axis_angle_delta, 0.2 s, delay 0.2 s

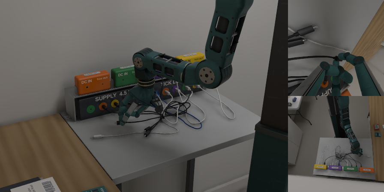R 436 74 873, 33 47 -82, 46 67 57, 20, tips 0 29 106, 14 8 153, -9 5 151. Base. Camera -411 1004 1563, 57 -70 -43, -77 -63 0

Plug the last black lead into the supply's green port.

position: 1.1 0.5 0.0; rotation: 0.05 0.03 -1.00 7.0; gripper: 0.6; thumb: 0.0 0.0 0.0; index: -1.1 -0.7 -0.6; middle: 1.7 -0.9 -1.1
base: 0.0 0.0 0.0
